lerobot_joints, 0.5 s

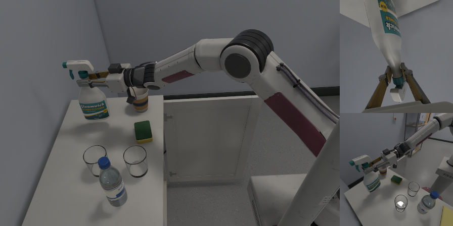R joints -53 49 77 -42 -33 33, 464 754 1067, 26 95 -18, -96 27 0, 29. Camera -299 426 1611, 72 3 -69, -2 -100 -6
{"j1.pos": -52.9, "j2.pos": 49.0, "j3.pos": 77.4, "j4.pos": -42.2, "j5.pos": -32.6, "j6.pos": 33.4, "grip.pos": 20}

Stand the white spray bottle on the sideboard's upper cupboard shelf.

{"j1.pos": -48.3, "j2.pos": 41.3, "j3.pos": 92.7, "j4.pos": -42.6, "j5.pos": -41.3, "j6.pos": 29.7, "grip.pos": 0}
